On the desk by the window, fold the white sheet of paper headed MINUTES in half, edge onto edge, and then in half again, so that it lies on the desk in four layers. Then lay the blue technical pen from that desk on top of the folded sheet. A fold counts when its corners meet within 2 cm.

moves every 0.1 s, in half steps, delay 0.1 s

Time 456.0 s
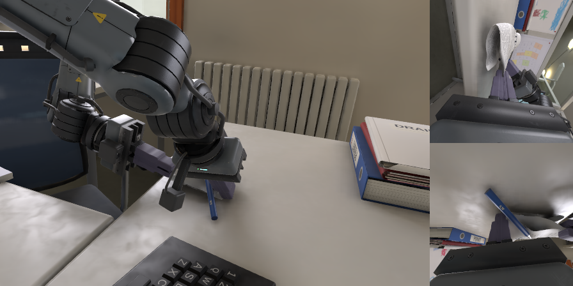C521 R511573372536579550409517539000e422481324 L485567377590524465523403491002e427492450

hold
hold
hold
hold
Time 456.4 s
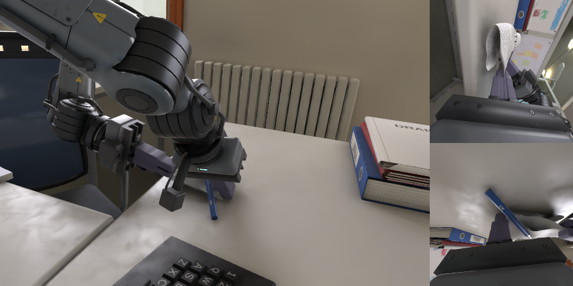C521 R511573372536579550409517539000e422481324 L485567377590524465523403491002e427492450

hold
hold
hold
hold
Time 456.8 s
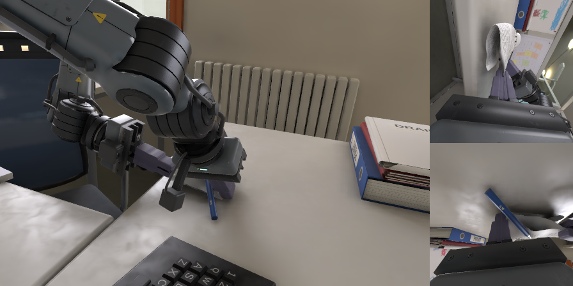C521 R511573372536579550409517539000e422481324 L485567377590524465523403491002e427492450

hold
hold
hold
hold
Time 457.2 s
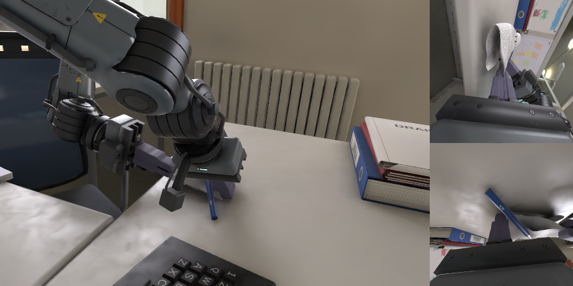C521 R511573372536579550409517539000e422481324 L485567377590524465523403491002e427492450

hold
hold
hold
hold
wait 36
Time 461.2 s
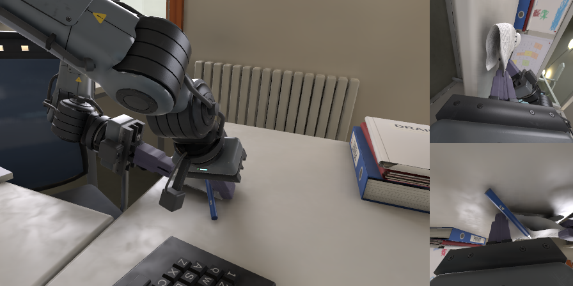C521 R511573372536579550409517539000e422481324 L485567377590524465523403491002e427492450

hold
hold
hold
hold
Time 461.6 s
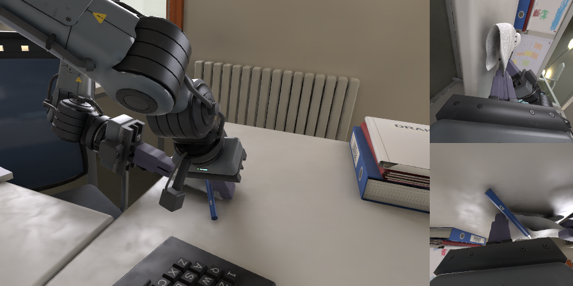C521 R511573372536579550409517539000e422481324 L485567377590524465523403491002e427492450

hold
hold
hold
hold
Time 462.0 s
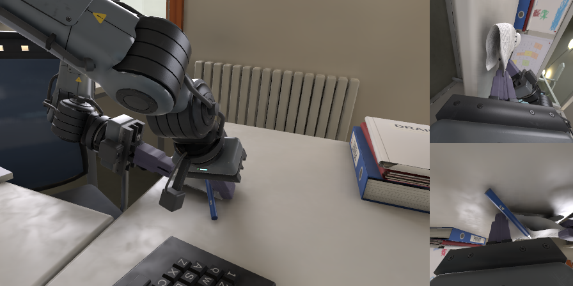C521 R511573372536579550409517539000e422481324 L485567377590524465523403491002e427492450

hold
hold
hold
hold
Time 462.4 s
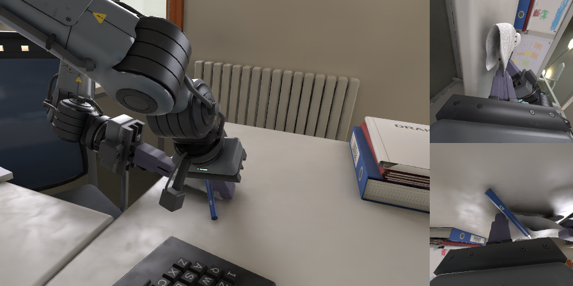C521 R511573372536579550409517539000e422481324 L485567377590524465523403491002e427492450

hold
hold
hold
hold
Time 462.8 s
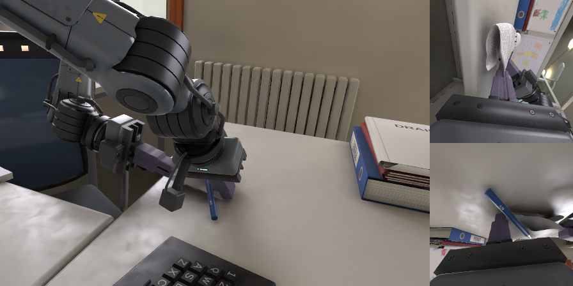C521 R511573372536579550409517539000e422481324 L485567377590524465523403491002e427492450

hold
hold
hold
hold
hold
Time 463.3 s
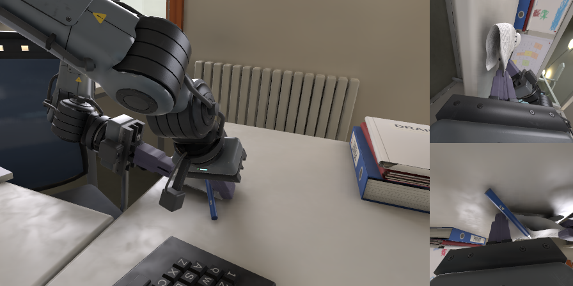C521 R511573372536579550409517539000e422481324 L485567377590524465523403491002e427492450

hold
hold
hold
hold
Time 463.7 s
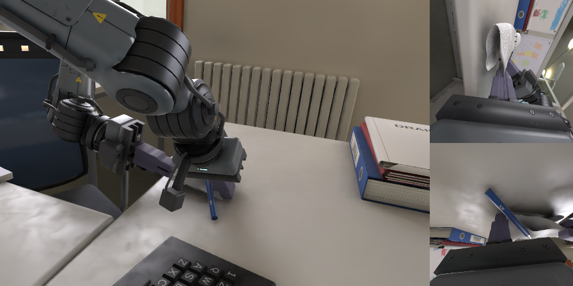C521 R511573372536579550409517539000e422481324 L485567377590524465523403491002e427492450

hold
hold
hold
hold
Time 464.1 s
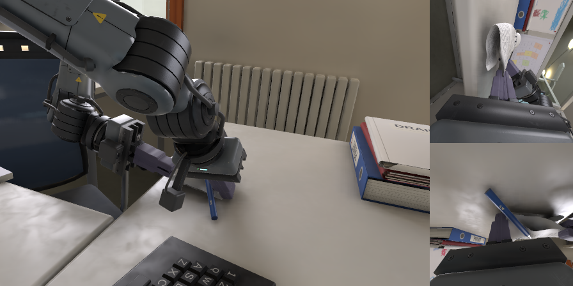C521 R511573372536579550409517539000e422481324 L485567377590524465523403491002e427492450

hold
hold
hold
hold
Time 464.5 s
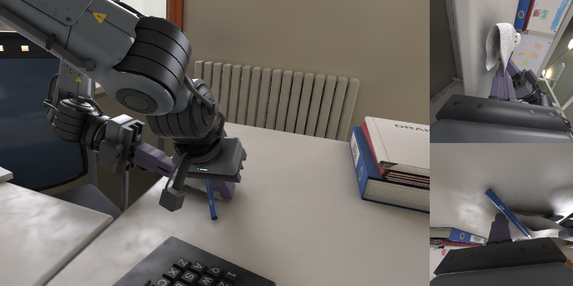C521 R511573372536579550409517539000e422481324 L485567377590524465523403491002e427492450

hold
hold
hold
hold
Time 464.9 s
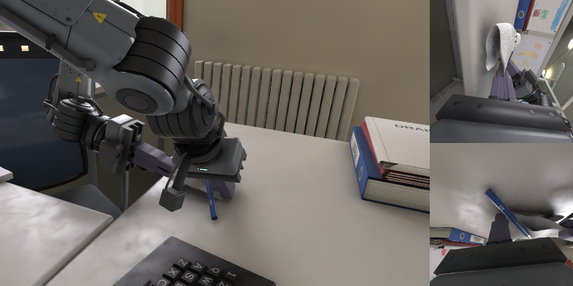C521 R511573372536579550409517539000e422481324 L485567377590524465523403491002e427492450

hold
hold
hold
hold
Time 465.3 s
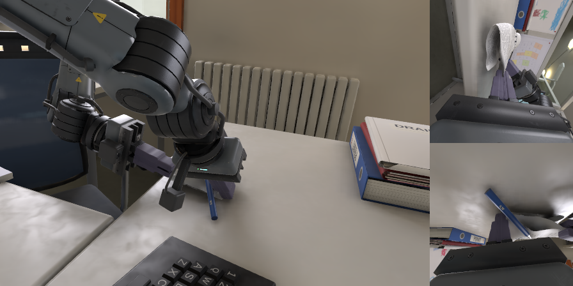C521 R511573372536579550409517539000e422481324 L485567377590524465523403491002e427492450

hold
hold
hold
hold
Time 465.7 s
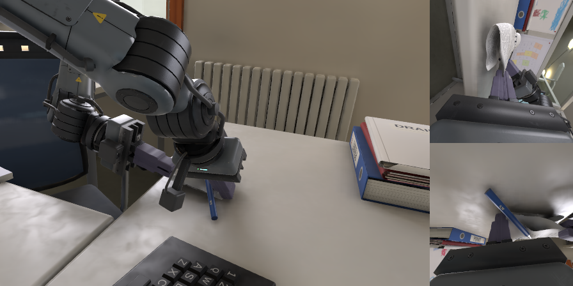C521 R511573372536579550409517539000e422481324 L485567377590524465523403491002e427492450

hold
hold
hold
hold
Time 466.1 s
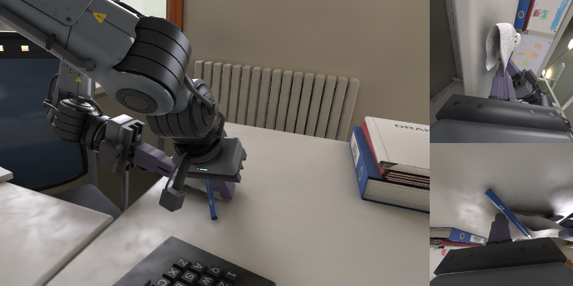C521 R511573372536579550409517539000e422481324 L485567377590524465523403491002e427492450

hold
hold
hold
hold
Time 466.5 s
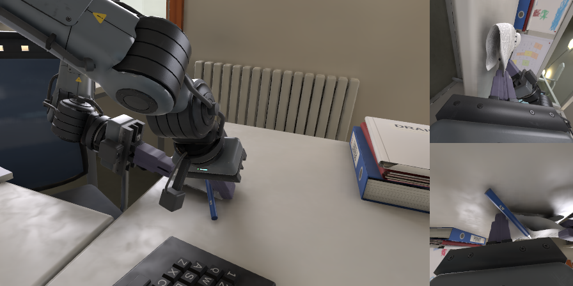C521 R511573372536579550409517539000e422481324 L485567377590524465523403491002e427492450

hold
hold
hold
R501498498
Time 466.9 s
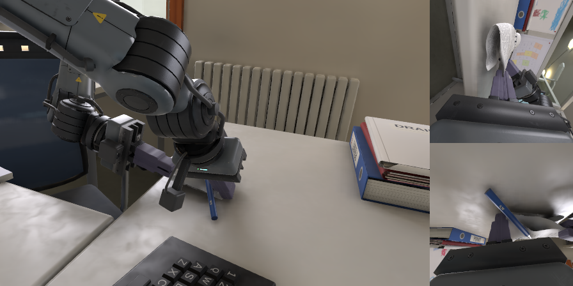C521 R511573372536579550409517539000e422481324 L485567377590524465523403491002e427492450

R504494493
R506482485
R506472476
R500468470
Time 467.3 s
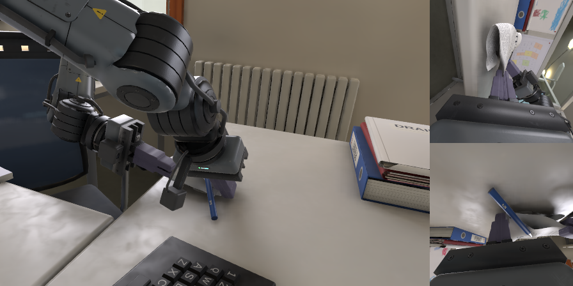C521 R511571371536579550409517539000e422480323 L485567378590524465523403491002e427492450

R495470472
R494478478 L500504500501500503500
R494486485 L503506499502500505500e502502508
L507510499504500509500e507502513
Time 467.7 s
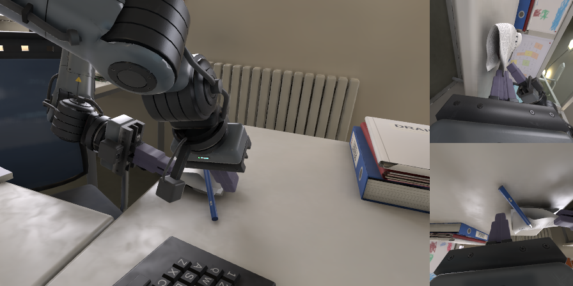C521 R510565365536579550409517539000e419479316 L485567377590525465523403491002e428492450

R499498497 L505512498505500512500
L507510499504500509500
L504506500502500508500
L500504500
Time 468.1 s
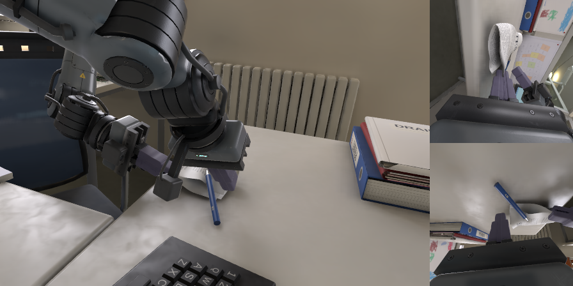C521 R510564364536579550409517539000e418479315 L487569377588532465530405488002e430491452

hold
hold
hold
hold
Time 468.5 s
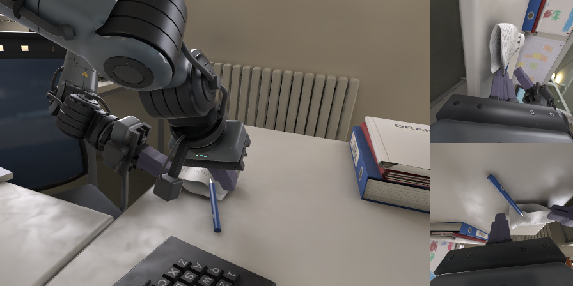C521 R510564364536579550409517539000e418479315 L487570377587534466532406488002e431491453

hold
hold
R496500495493490501514
R491500491486480501526
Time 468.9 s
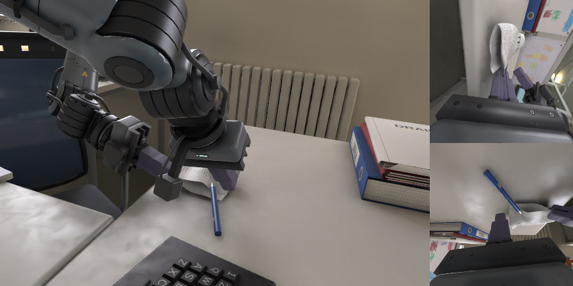C521 R510564364536579550409517539000e418479315 L487570377587534466532406488002e431491453

R488500484480472503500
R483504482478468504500
R481508481479466505500
R480514482481466506500
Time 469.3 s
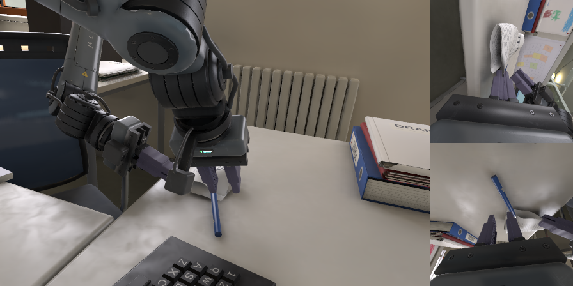C521 R507564361525586545404519518026e423475314 L487570377587534466532406488002e431491453

R485522490485474506500
R488528496491484504500
R495526502
R498522504498498499500
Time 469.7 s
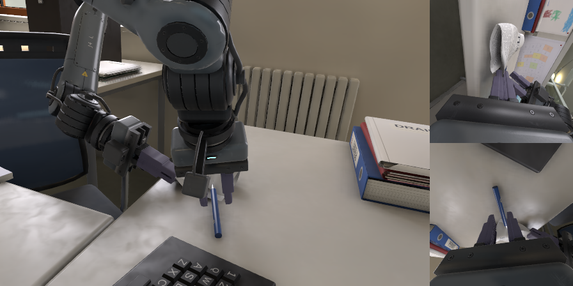C521 R504569358514591539401516497026e430472318 L487570377587534466532406488002e431491453

R502516505
R500510504
R501504503
hold
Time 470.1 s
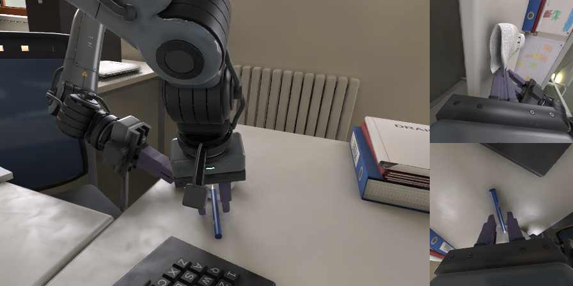C521 R504573359514591538402517496026e431472321 L487570377587534466532406488002e431491453

hold
hold
hold
hold
hold
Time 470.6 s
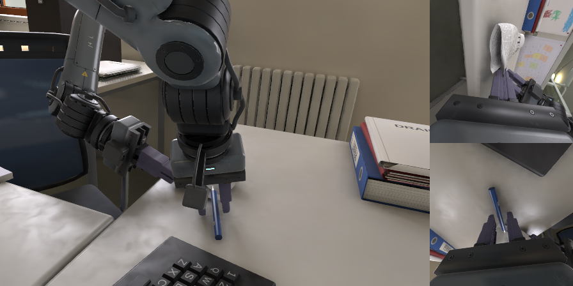C521 R504573359514591538402517496026e431472321 L487570377587534466532406488002e431491453

R500502500500500500490
R500502500500500500483
hold
hold
hold
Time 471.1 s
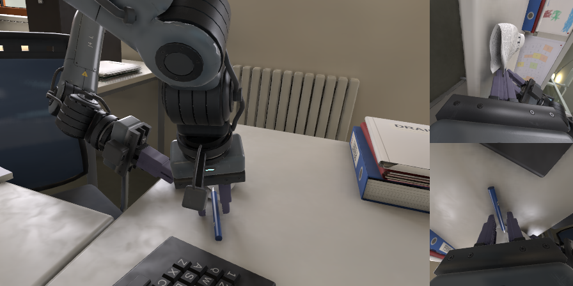C521 R504573359514591538402517496026e431472322 L487570377587534466532406488002e431491453

hold
hold
R500500500500500500497
R500500500500500500497
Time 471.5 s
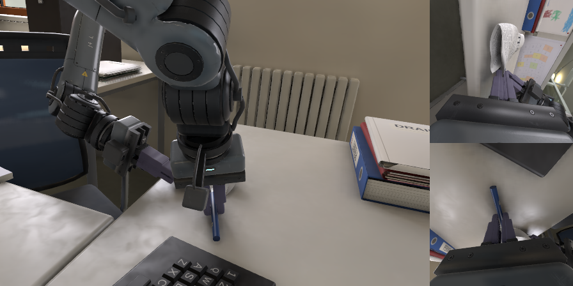C521 R504573359514591538402517496009e431472322 L487570377587534466532406488002e431491453

R500500500500500500497
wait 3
R500496500
R500492500
R500486500499502502500
R500482500501506503500
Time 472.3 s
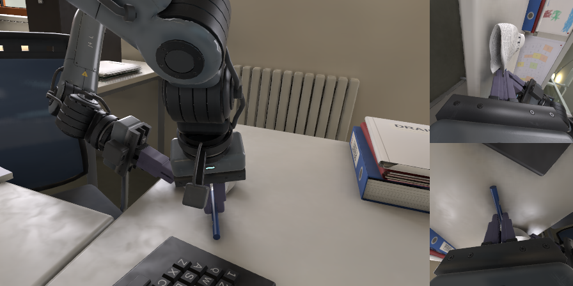C521 R504572359514591538402517496009e431472321 L487570377587534466532406488002e431491453

R500474500501510503500
R496472500502514505500
R495472502503516506500
R494476503502518505500
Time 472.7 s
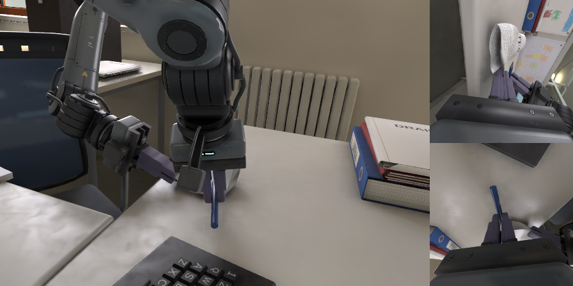C521 R504567359514592538401514503009e429472317 L487570377587534466532406488002e431491453

R494480503503516504500
R495486502503512504500
hold
R499498502500502500500
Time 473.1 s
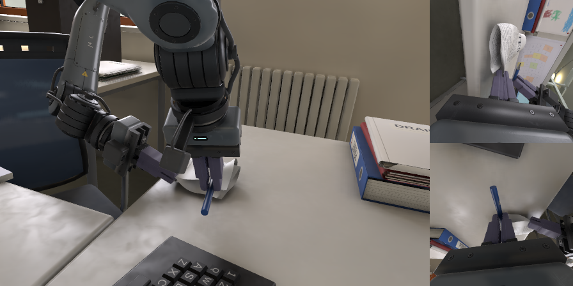C521 R502563360516591537402511515009e425473314 L487570377587534466532406488002e431491453

hold
hold
R500498496500514504500
R498498492499530506500
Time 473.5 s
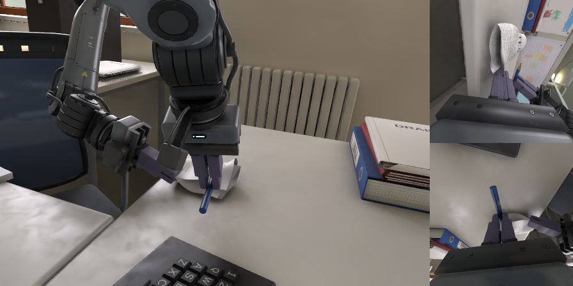C521 R502562360516591537402511516009e425473313 L487570377587534466532406488002e431491453

R493500487496540507500
R491502484495546509500
R491502484498552508500
R490504485498558508500
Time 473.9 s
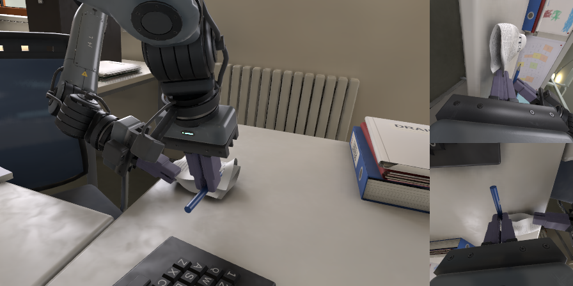C521 R501562357520593530410506543009e420476312 L487570377587534466532406488002e431491453

R487510486499560506500
R488512489500562504500
R489516492501562503500
R491518495500560500500
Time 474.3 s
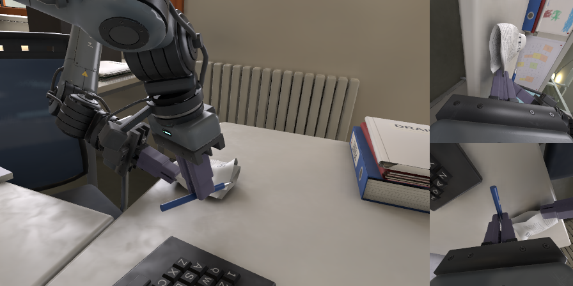C521 R498564354527595518438502578009e412481312 L487570377587534466532406488002e431491453

R493522496501556498500
R494520499504552497500e475518512
R495522497502546496500
R498520499502538496500
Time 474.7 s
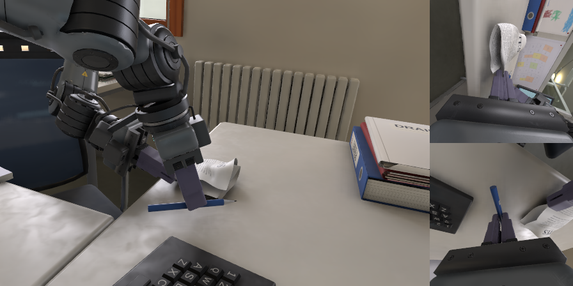C521 R497568353532594507477501597009e405486315 L487570377587534466532406488002e431491453

R497518501502524496500
R500514500501510498500
R501510498
R500506500500500500507
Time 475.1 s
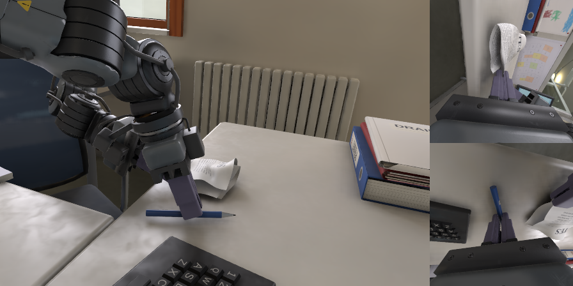C521 R496572353535594501497500600009e403488317 L487570377587534466532406488002e431491454

R499504502
hold
hold
hold
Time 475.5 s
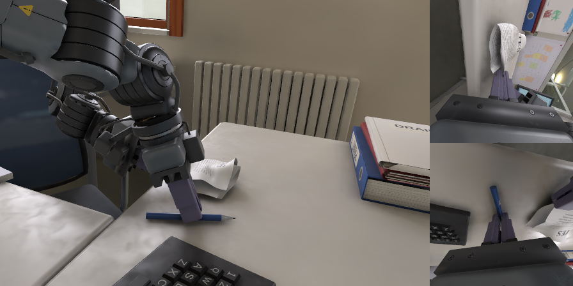C521 R496573353535594501497500600010e403488318 L487570377587534466532406488002e431491453

hold
R500500500500500500506
hold
hold
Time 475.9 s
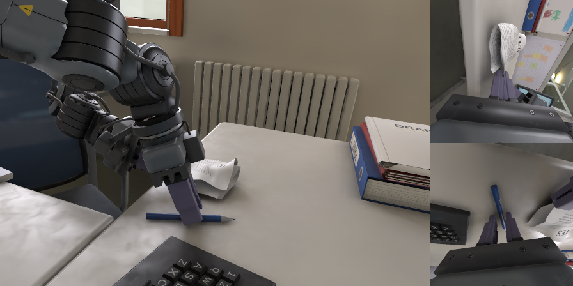C521 R496573353535594501497500600022e403488318 L487570377587534466532406488002e431491453

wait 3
R500492500
R499482502
R500476504499496502500
R499472511496490503500
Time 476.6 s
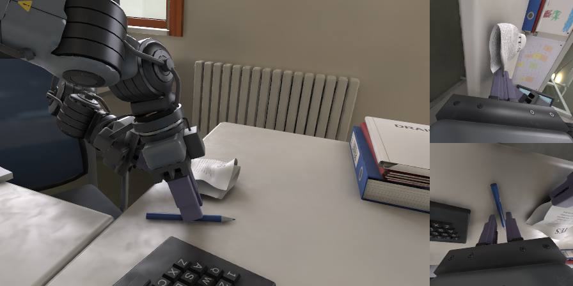C521 R496571353535594501497500600022e402488317 L487570377587534466532406488002e431491453

R501468519494478506500
R499470527493466508496
R501474532491456509500
R499482536490450510490
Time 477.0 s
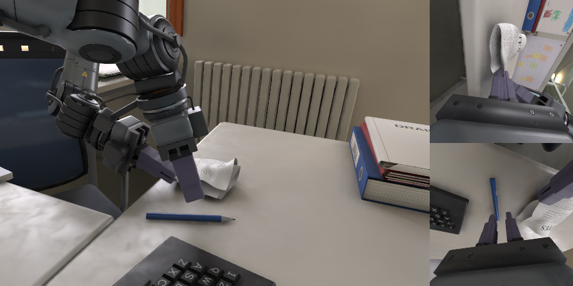C521 R496565357531595503481503598022e405488318 L487570377587534466532406488002e431491453

R500488538491448513500
R499492540493446512496
R498496542494444511500
R494502540494444511494
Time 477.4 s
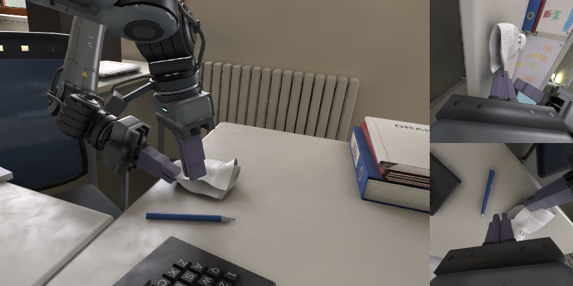C521 R496562366521597507444506582006e415485322 L487570377587534466532406488002e431491453

R495506538497448510500
R498508533500452509500
R498510524501458507500
R498510517500468504500
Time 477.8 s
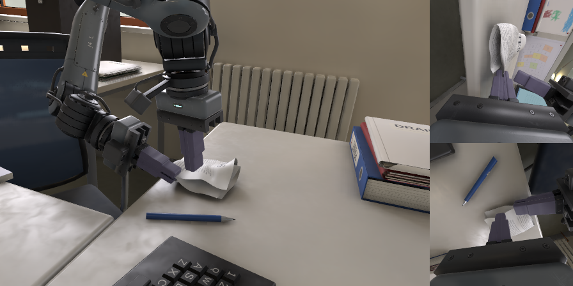C521 R495563374511599511415503553000e424481327 L487570377587534466532406488002e431491453

R498506508499482502500
hold
hold
R500506500
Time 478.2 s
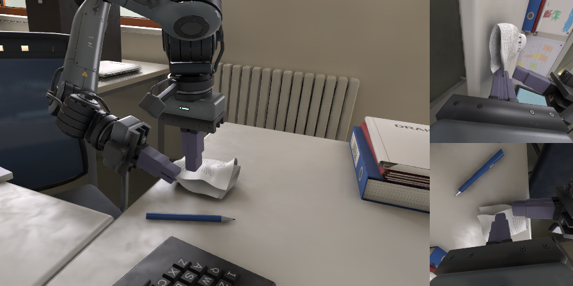C521 R495564376507599512408502539000e427479329 L487570377587534466532406488002e431491453

R500514500
R497520501
R497524501
R498522499 L500498500499500497500
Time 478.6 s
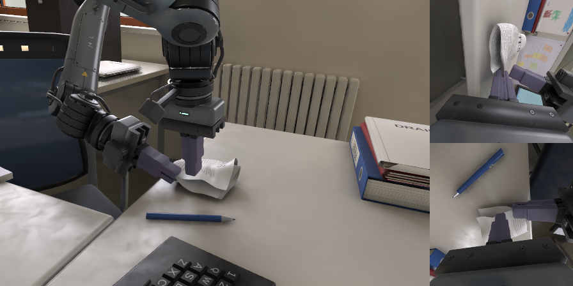C521 R494567376507599512408502539000e427479330 L487570377587534466532406488002e431491453

R500514500 L500494500
R500506500 L497490501497502496500
R500502500 L497486501497504494500
L497484501498504492500
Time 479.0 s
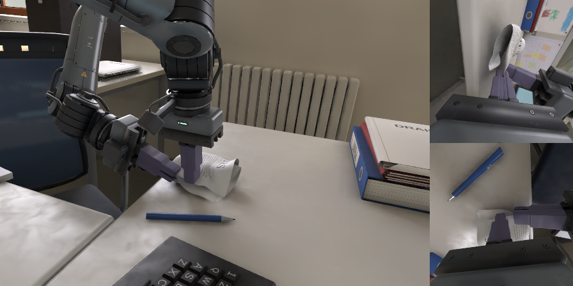C521 R494570376507599512408502539000e427480331 L487569377588533465530405488002e431491454

L498482499498504492500
L498482499496504491500
L498482499
L496486498498502495500
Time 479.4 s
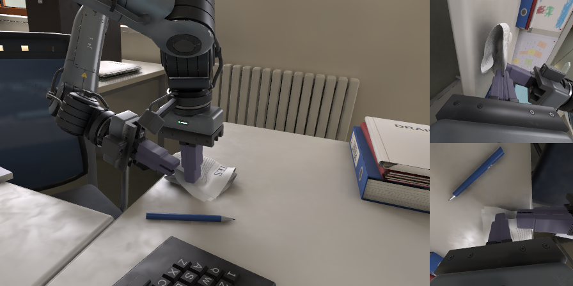C521 R495570376507599512408502539000e427480331 L486566377588527462525404489003e431491454

L501490498498502495500
L501496498
hold
hold
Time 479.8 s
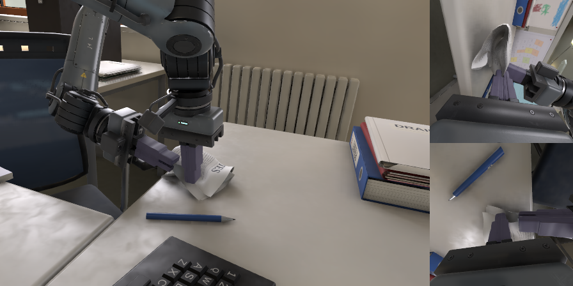C521 R495570376507599512408502540000e427480331 L486564377589525461523403490003e432491455

L501500498500500500500
L503504499499498502500
L504508500501496503500
L503512499503494504500
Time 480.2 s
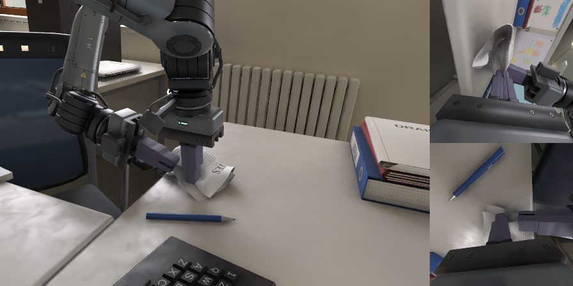C521 R495570376507599512408502540000e427480331 L486565377589526462524403490003e431491454

R499496502504500500500 L504516500503492506500
R501488498508500498500 L505516503502492508500
R503478495512500495500 L504514500503494506500
R504474493515500492500 L503514499502494505500
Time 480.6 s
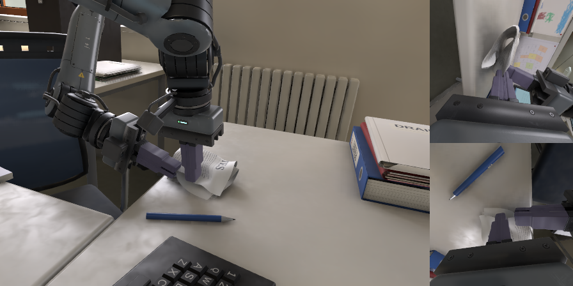C521 R495568376509598516408502540000e426480329 L487568377589531468529405490002e430492452

R504474488516500491500 L501510498500496504500
R503474486515500492500 L500506500501498503500
R504480488513500493500 L502504501502498501500
R505488491509498496500 L502502501
